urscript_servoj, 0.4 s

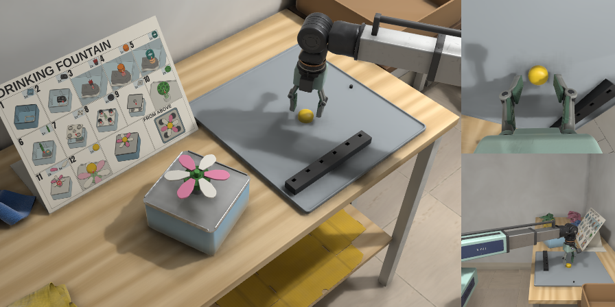R joints 61 89 139 139 0 -89 89, 408 -645 42, 0 0 -100, -50 87 0, 56. Torso joints 596. Base. Camera 1320 125 1109, -45 -52 -72, -76 65 0
servoj([1.0634, 1.5495, 0.139, 0.139, -0.0010, -1.5531, 1.5554])
rq_move(106)
set_torso([0.596])
set_base([0.000, 0.000, 0.0000])

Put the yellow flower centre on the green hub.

servoj([1.0644, 1.5289, 0.139, 0.139, 0.0020, -1.5245, 1.5543])
